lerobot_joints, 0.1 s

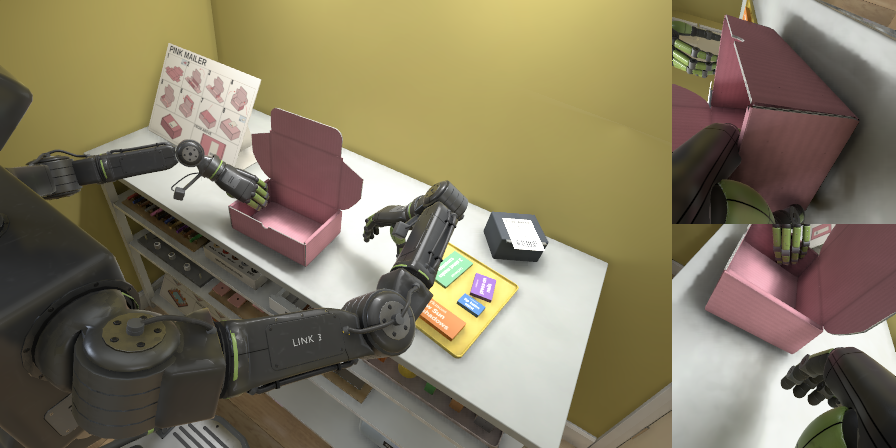R joints 68 30 -48 49 90 -85 -69, 601 -223 911, 1 0 -100, 19 98 0, 82, tips 14 -2 125, 21 95 125, 4 95 125, -13 95 121, -27 96 107. L joints 47 42 -52 85 86 -47 -80, 578 166 846, 56 -7 -83, 2 100 -7, 4, tips 17 -38 123, 20 -57 124, 5 -58 124, -12 -58 121, -28 -57 109. Torso joints 409. Base. Camera -18 -481 1565, 63 40 -67, 59 -81 7
{"right_j1.pos": 67.6, "right_j2.pos": 29.9, "right_j3.pos": -47.7, "right_j4.pos": 49.2, "right_j5.pos": 89.9, "right_j6.pos": -84.7, "right_j7.pos": -68.8, "right_grip.pos": 85, "right_thumb_x.pos": 14.5, "right_thumb_y.pos": -1.9, "right_thumb_z.pos": 124.7, "right_index_x.pos": 20.8, "right_index_y.pos": 94.8, "right_index_z.pos": 125.4, "right_middle_x.pos": 4.1, "right_middle_y.pos": 95.2, "right_middle_z.pos": 125.3, "right_ring_x.pos": -13.0, "right_ring_y.pos": 95.0, "right_ring_z.pos": 121.4, "right_little_x.pos": -27.2, "right_little_y.pos": 95.9, "right_little_z.pos": 106.6, "left_j1.pos": 46.8, "left_j2.pos": 42.0, "left_j3.pos": -52.2, "left_j4.pos": 85.1, "left_j5.pos": 85.9, "left_j6.pos": -46.7, "left_j7.pos": -80.2, "left_grip.pos": 4, "left_thumb_x.pos": 17.1, "left_thumb_y.pos": -38.4, "left_thumb_z.pos": 123.2, "left_index_x.pos": 20.0, "left_index_y.pos": -57.1, "left_index_z.pos": 124.3, "left_middle_x.pos": 4.6, "left_middle_y.pos": -57.7, "left_middle_z.pos": 124.1, "left_ring_x.pos": -12.2, "left_ring_y.pos": -57.7, "left_ring_z.pos": 121.3, "left_little_x.pos": -27.5, "left_little_y.pos": -57.4, "left_little_z.pos": 108.9, "t1.pos": 408.9, "forward.pos": 0.0, "left.pos": 0.0, "turn_left.pos": 0.0}

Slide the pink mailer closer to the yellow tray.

{"right_j1.pos": 67.5, "right_j2.pos": 30.0, "right_j3.pos": -47.6, "right_j4.pos": 49.4, "right_j5.pos": 89.9, "right_j6.pos": -84.7, "right_j7.pos": -68.6, "right_grip.pos": 85, "right_thumb_x.pos": 14.5, "right_thumb_y.pos": -1.8, "right_thumb_z.pos": 124.7, "right_index_x.pos": 20.7, "right_index_y.pos": 94.8, "right_index_z.pos": 125.3, "right_middle_x.pos": 4.2, "right_middle_y.pos": 95.5, "right_middle_z.pos": 125.2, "right_ring_x.pos": -12.9, "right_ring_y.pos": 95.2, "right_ring_z.pos": 121.4, "right_little_x.pos": -27.3, "right_little_y.pos": 96.2, "right_little_z.pos": 106.2, "left_j1.pos": 46.7, "left_j2.pos": 42.1, "left_j3.pos": -52.1, "left_j4.pos": 85.2, "left_j5.pos": 86.1, "left_j6.pos": -46.6, "left_j7.pos": -80.3, "left_grip.pos": 0, "left_thumb_x.pos": 17.5, "left_thumb_y.pos": -60.5, "left_thumb_z.pos": 113.2, "left_index_x.pos": 19.8, "left_index_y.pos": -43.0, "left_index_z.pos": 118.3, "left_middle_x.pos": 4.9, "left_middle_y.pos": -53.1, "left_middle_z.pos": 122.7, "left_ring_x.pos": -12.1, "left_ring_y.pos": -56.2, "left_ring_z.pos": 120.6, "left_little_x.pos": -27.3, "left_little_y.pos": -56.7, "left_little_z.pos": 108.9, "t1.pos": 409.0, "forward.pos": 31.2, "left.pos": -38.4, "turn_left.pos": -0.2}
